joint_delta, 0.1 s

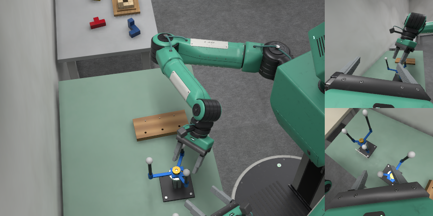R joints 94 38 -77 122 -108 85 61, 553 -81 1035, 49 21 -84, 38 -92 -1, 70. L joints 44 8 0 108 84 -85 127, 604 94 1138, 24 -97 -7, -88 -18 -43, 110. Torso joints 550. Camera 1011 638 2488, -28 -53 -80, -87 50 -3

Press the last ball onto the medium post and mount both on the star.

R522490518467531514476500
